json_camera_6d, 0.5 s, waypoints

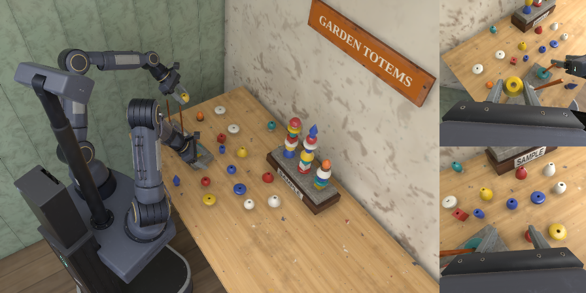R -66 56 1692, 63 46 63, 10 76 -65, 68. L -156 -213 1757, 60 64 48, -28 73 -62, 42. Base. Camera 1428, 0 -65 -76
{"right": {"position": [-0.066, 0.056, 1.692], "rotation": [0.774, -0.467, -0.428, 0.099, 0.756, -0.647], "gripper": 0.068}, "left": {"position": [-0.156, -0.213, 1.757], "rotation": [0.747, -0.242, -0.620, -0.277, 0.734, -0.620], "gripper": 0.042}, "base": [0.000, 0.000, 0.000]}

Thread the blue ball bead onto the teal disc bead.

{"right": {"position": [0.026, 0.073, 1.724], "rotation": [0.775, -0.398, -0.491, -0.020, 0.761, -0.648], "gripper": 0.068}, "left": {"position": [-0.227, -0.238, 1.718], "rotation": [0.780, -0.395, -0.486, -0.017, 0.763, -0.647], "gripper": 0.032}, "base": [0.000, 0.000, 0.001]}
